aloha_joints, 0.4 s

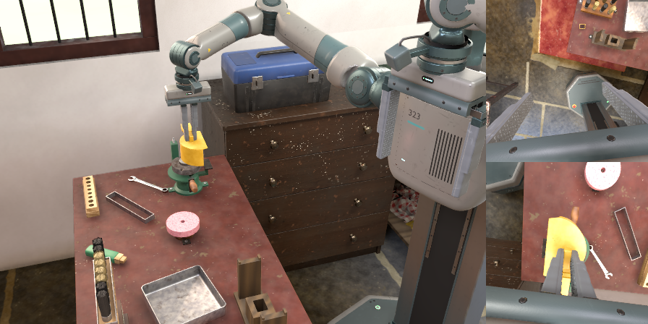R joints 15 105 -20 106 -78 81 122, 413 -631 214, 1 -1 -100, 93 -37 1, 13. L joints 149 33 -117 93 -42 99 -129, 501 202 546, 0 0 -100, 0 -100 0, 128. Torso joints 660. Base. Camera 1123 571 972, -51 -68 -52, -79 61 -1
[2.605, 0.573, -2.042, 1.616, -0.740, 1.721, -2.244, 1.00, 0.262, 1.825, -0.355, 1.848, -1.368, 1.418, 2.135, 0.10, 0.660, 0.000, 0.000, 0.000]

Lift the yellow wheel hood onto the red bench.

[2.605, 0.572, -2.042, 1.616, -0.740, 1.720, -2.244, 1.00, 0.262, 1.829, -0.459, 2.197, -1.477, 1.272, 2.470, 0.00, 0.660, 0.000, 0.000, 0.000]
